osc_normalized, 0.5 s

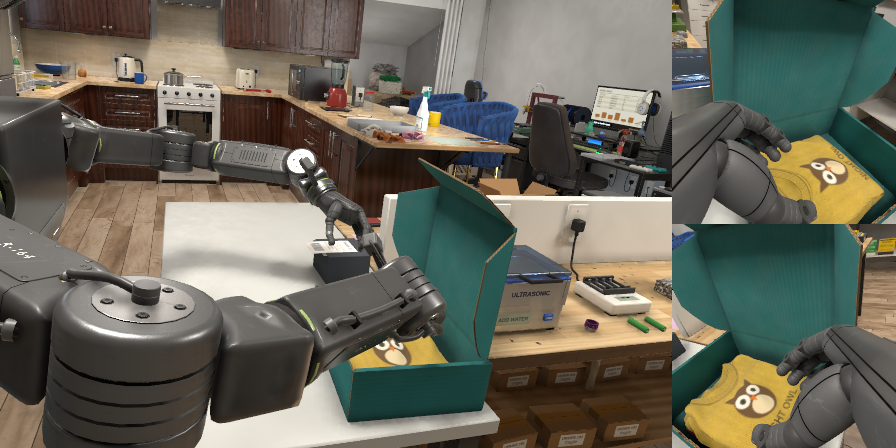R 596 -127 966, -13 76 -64, 98 17 0, 46, tips 13 10 104, 18 69 105, 3 69 105, -11 69 102, -23 71 92. L 607 155 965, -18 -74 -64, -97 25 0, 46, tips 13 -10 105, 18 -68 105, 3 -69 105, -11 -69 102, -23 -71 92. Base. Camera 310 -720 1302, 28 91 -31, 96 -27 9

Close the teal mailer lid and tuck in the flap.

[0.087, -0.180, 0.055, -0.071, -0.183, 0.000, -0.35, -0.001, -0.020, 0.000, 0.000, 0.018, 0.000, 0.000, 0.021, 0.000, 0.000, 0.018, 0.000, -0.001, 0.024, 0.000, 0.095, 0.174, 0.058, 0.064, -0.187, -0.014, -0.35, 0.000, 0.023, -0.001, 0.001, -0.022, 0.000, -0.001, -0.018, 0.000, 0.000, -0.021, 0.000, -0.001, -0.020, 0.000, 0.000, 0.000, 0.000]
